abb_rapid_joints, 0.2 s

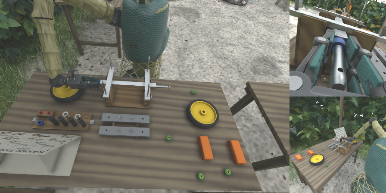R joints 130 15 9 103 60 -88 31, 663 -42 111, -35 94 0, 94 35 0, 23. Torso joints 444. Base. Camera 1081 390 768, -56 -15 -82, -36 93 8
MoveAbsJ [129.6,14.9,9.2,102.8,59.5,-88.4,31.4], vmax, fine, tool0;
g_MoveTo 22.8;
Set_torso [444.2];
Set_base [0.0,0.0,0.0];

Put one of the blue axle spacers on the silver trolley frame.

MoveAbsJ [129.6,14.7,9.4,102.9,59.6,-88.2,31.4], vmax, fine, tool0;
g_MoveTo 13.0;
Set_base [-0.2,0.0,0.0];
